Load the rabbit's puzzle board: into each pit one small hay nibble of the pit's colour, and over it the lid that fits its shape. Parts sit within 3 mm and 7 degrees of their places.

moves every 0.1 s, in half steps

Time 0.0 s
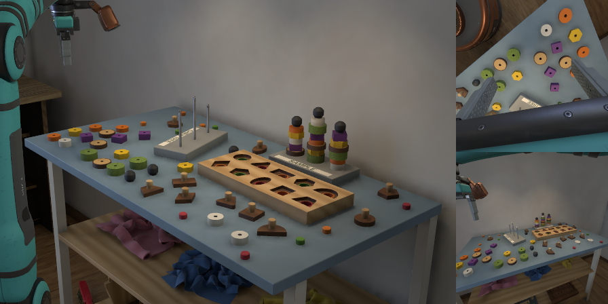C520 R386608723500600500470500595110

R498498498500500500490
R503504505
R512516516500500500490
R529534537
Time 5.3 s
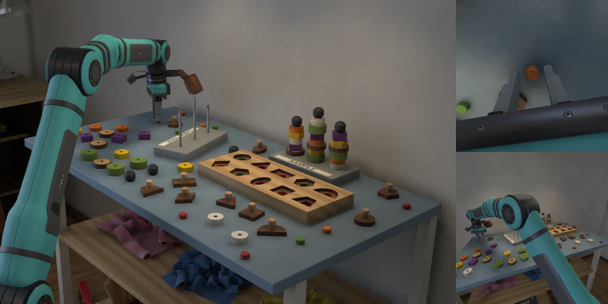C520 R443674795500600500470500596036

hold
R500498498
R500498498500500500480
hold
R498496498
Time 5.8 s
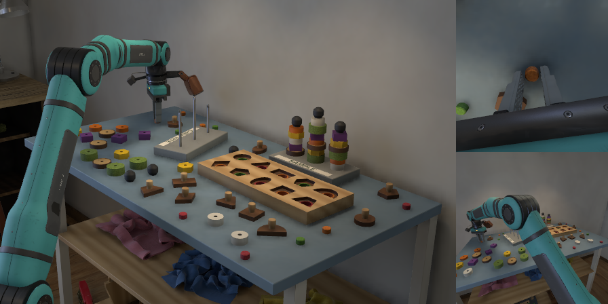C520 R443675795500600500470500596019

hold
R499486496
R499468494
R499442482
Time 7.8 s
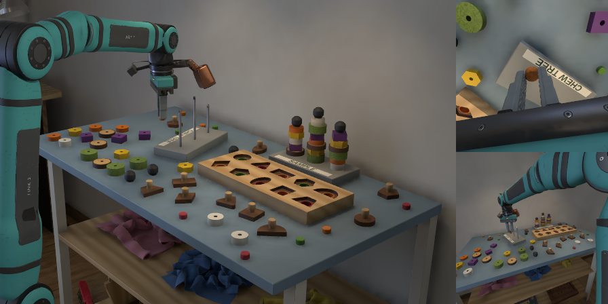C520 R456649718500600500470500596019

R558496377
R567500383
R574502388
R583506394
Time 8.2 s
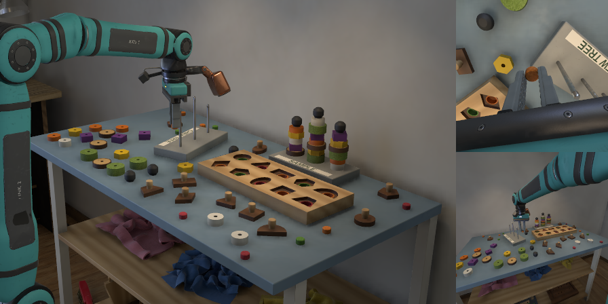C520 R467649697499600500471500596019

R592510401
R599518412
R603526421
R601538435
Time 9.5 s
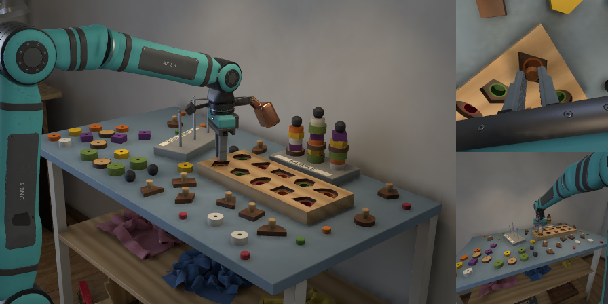C520 R499664674500600500470500596019

R498512502500498500500
R498516502
R498514500
R498508498
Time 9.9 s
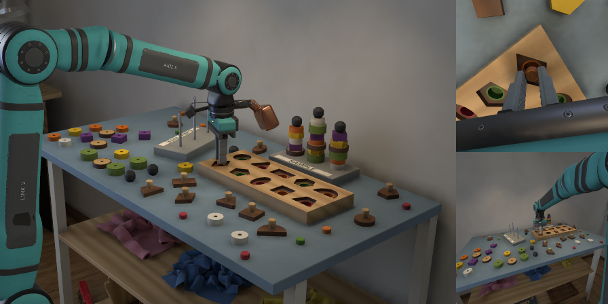C520 R499667675500600500470500595019

R498504498500500500510
R498500498500500500508
hold
hold
R498494500
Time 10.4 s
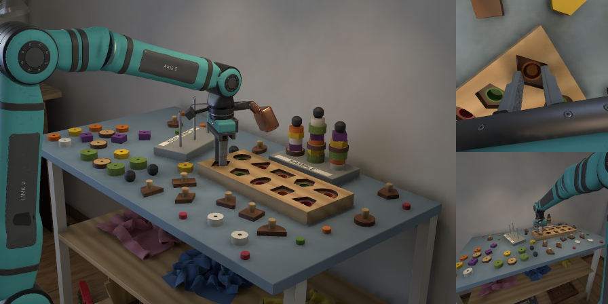C520 R498667675500600499470500595027

R498478502
R493456505
R481428519500504500500
R468406537500506500509
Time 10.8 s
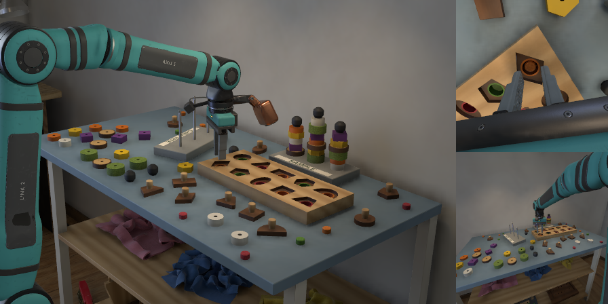C520 R497661676500600499470500595027

R453400557500508500500
R444404572500508500500
R436416585500508500500
R433428595502508500500
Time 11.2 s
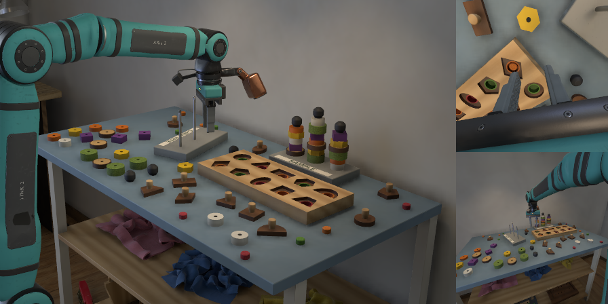C520 R488645688500600499475501597036

R431440603502510500500
R433448607502510500500
R436460613500508502500
R441472618500508502500
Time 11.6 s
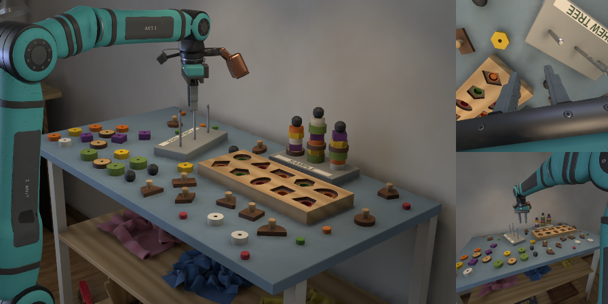C520 R477636706500600499480501598036

R446488623500508502500
R454504624502510500500
R462522626502510500500
R471538623502508500500
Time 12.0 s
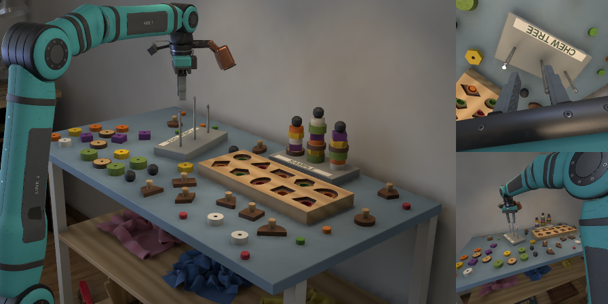C520 R468636728500600499486501599036

R477554620502508500500
R482566613502508500500
R488578605502510500500
R489586599502508500500
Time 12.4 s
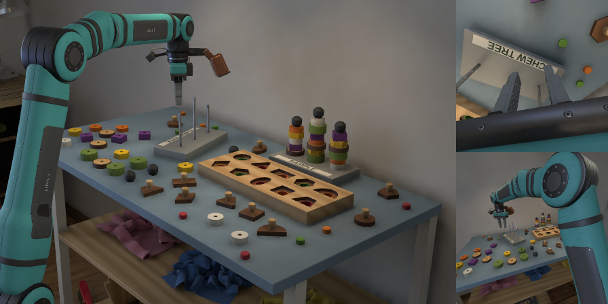C520 R465647749500600499491501600036

R490590588502508500500
R490586575500506500500
R492568551500506500500
R495550530
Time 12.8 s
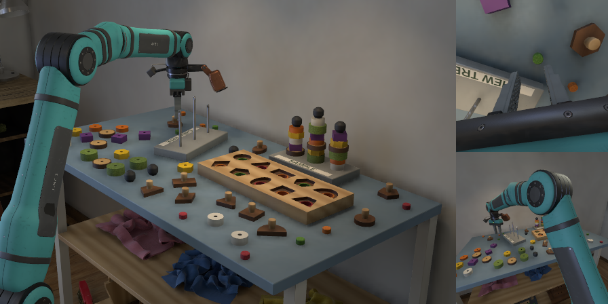C520 R463662763500600499495501600036

R498528512
R497510504502500500500
hold
hold
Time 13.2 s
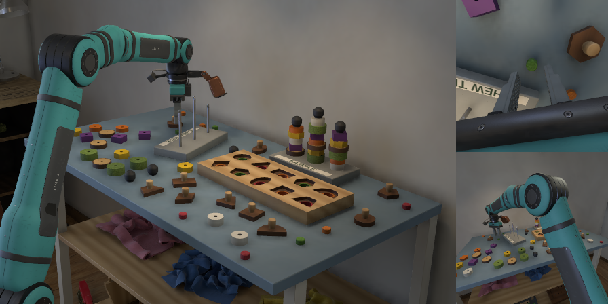C520 R463666765500600500496500600036

hold
R501510496
R501524496
R499536496
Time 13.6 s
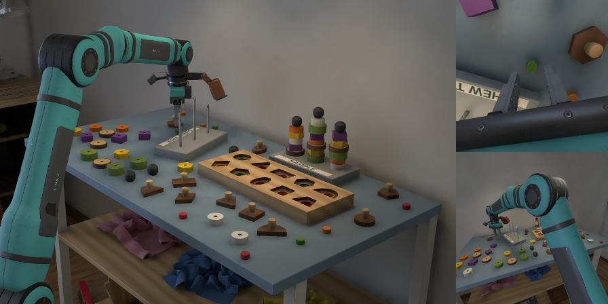C520 R463669765500600500496500600036

R498538498
R498530498
R498518498
R498508498
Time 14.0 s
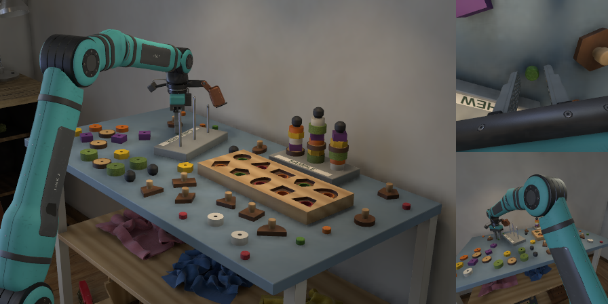C520 R463674765500600500496500600036

hold
hold
R498498498500500500480
hold
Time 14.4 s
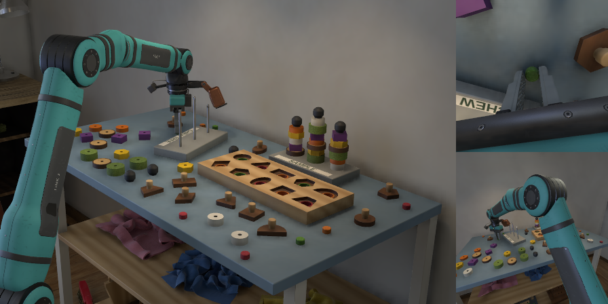C520 R463675765500600500496500600019

hold
hold
R500494498
R500476498
R503452496
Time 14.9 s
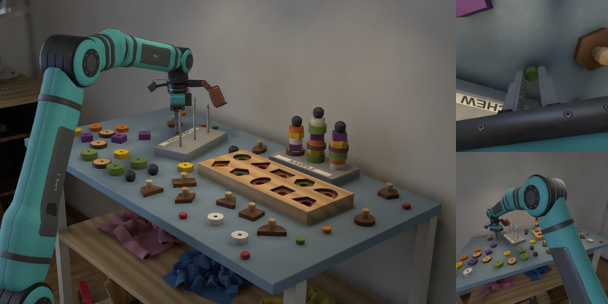C520 R463673765500600499496500600019

R509416493502502500500
R520390487502506500500
R536374479500514500500
R550374467500520500500
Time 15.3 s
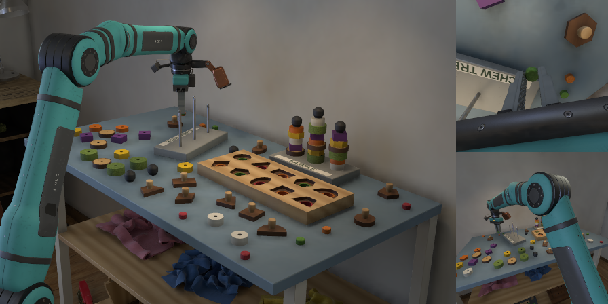C520 R468655763500600500501500600019

R564386453500526500500
R575400437500526500500
R581420420500526500500
R583438408498526500500
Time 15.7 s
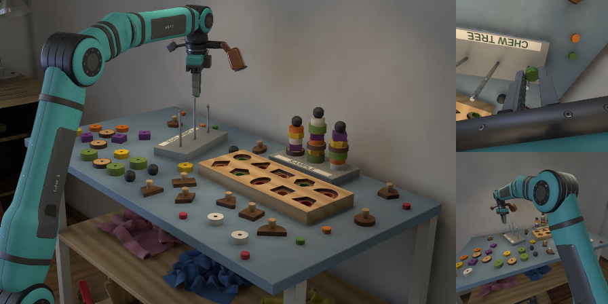C520 R481639752499600501517500599019

R579458395498526498500
R576474386498526498500
R568488377500526498500
R562498374500526500500
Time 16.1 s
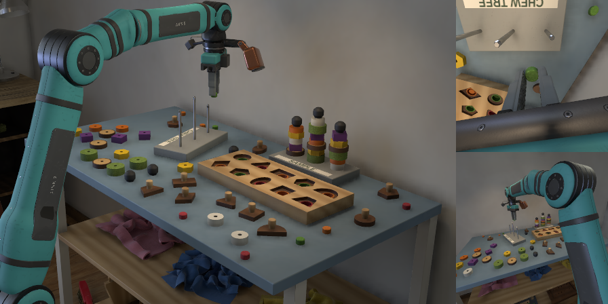C520 R494635733500600500532500595019

R553508369500528500500
R549516368498528500500
R541522367498526498500
R537526366498526498500
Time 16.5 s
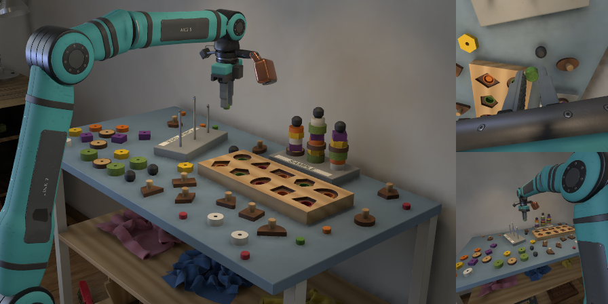C520 R503638710500600500547500588019

R531528365500526500500
R527534365500526500500
R523538366500526500500
R519542367498526500500
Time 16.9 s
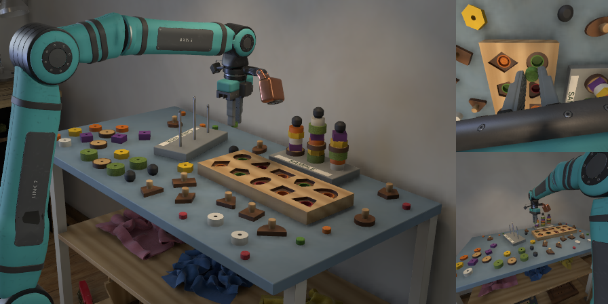C520 R508645687499600501561500579019

R516550369498526500500
R512556374498526500500
R510564386498522498500
R507568404498516498500
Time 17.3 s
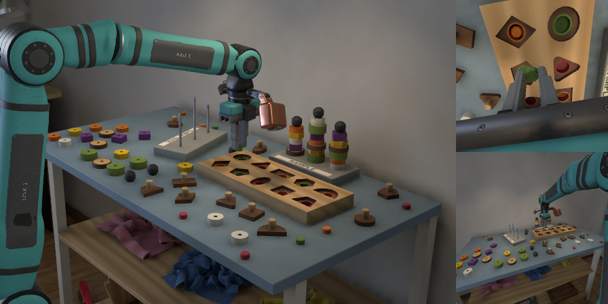C520 R511655666500600501572500570019

R504564434
R500552462
R498530486
R499512496
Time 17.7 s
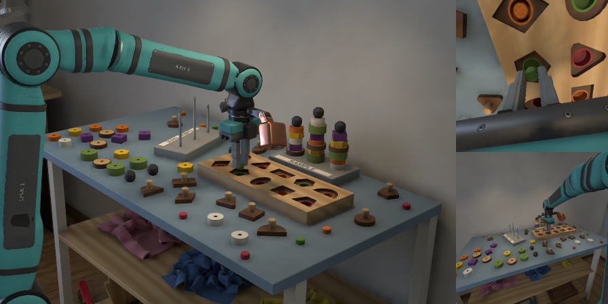C520 R511664659500600500573500568019

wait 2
R498498498
R498500498
R498506498500502500500
R498512500
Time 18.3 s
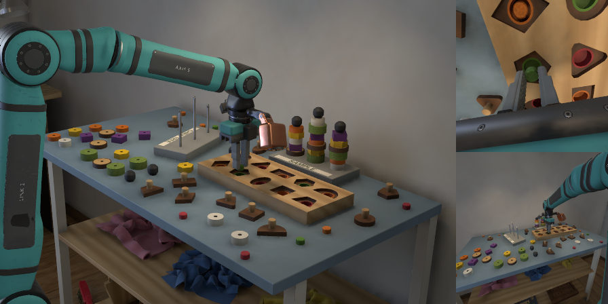C520 R511664659500600500573500568019

R498514500
R498512500
R498508498502500500500
R498504498502500500510
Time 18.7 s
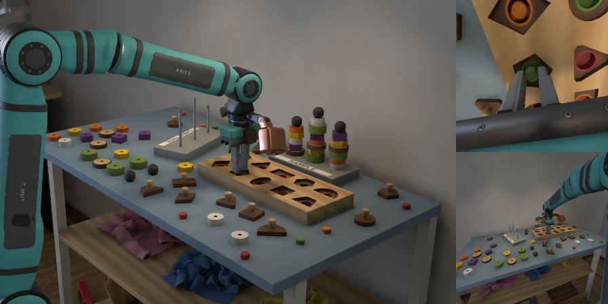C520 R511667659500600500574500567019

R500500498500500500508
R500498500500500500500
hold
R498494500
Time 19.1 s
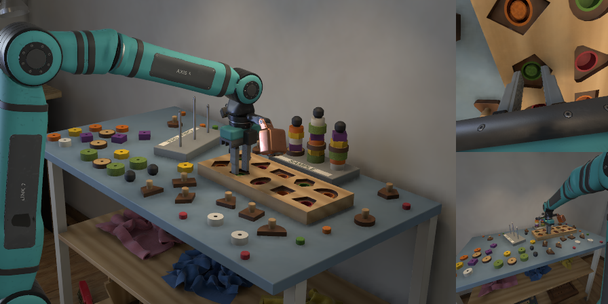C520 R512667660500600500574500567027

R497478506
R493460517
R489442547
R482434578500500500509
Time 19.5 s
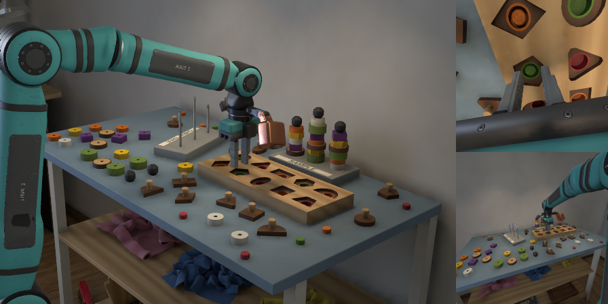C520 R511662663500600500574500567027

R477436606
R473442619
R472452625
R472458629
